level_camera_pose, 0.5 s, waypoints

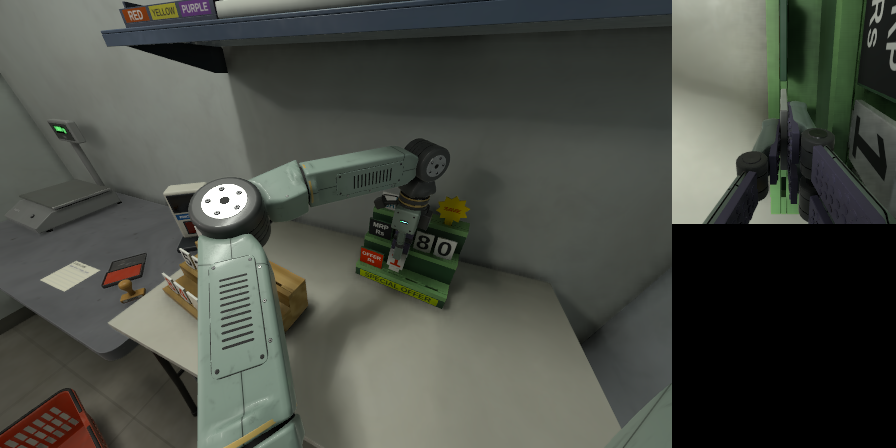R 163 388 442, -4 100 3, 51 0 86, 4. Base. Camera 1353, 0 56 83, 100 0 0
R541597360496600503551500586004 B500500500

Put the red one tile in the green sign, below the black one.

R541599360495600503551500586000
